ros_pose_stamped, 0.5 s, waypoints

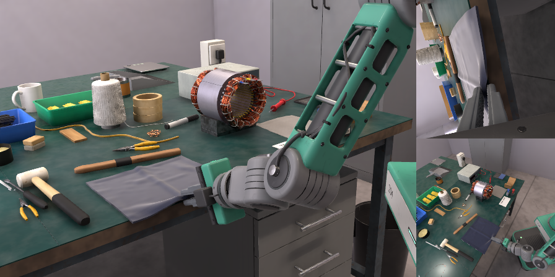R 574 -37 775, 63 -64 -43, -30 31 -90, 9. Camera 382 785 1194, 17 -93 -33, -99 -16 -5
pose: {position: {x: 0.5735, y: -0.0365, z: 0.7749}, orientation: {x: -0.320, y: 0.782, z: -0.495, w: 0.203}}
gripper: {position: 0.0094}

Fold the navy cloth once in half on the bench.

pose: {position: {x: 0.5727, y: -0.0357, z: 0.7734}, orientation: {x: -0.320, y: 0.784, z: -0.492, w: 0.202}}
gripper: {position: 0.0044}
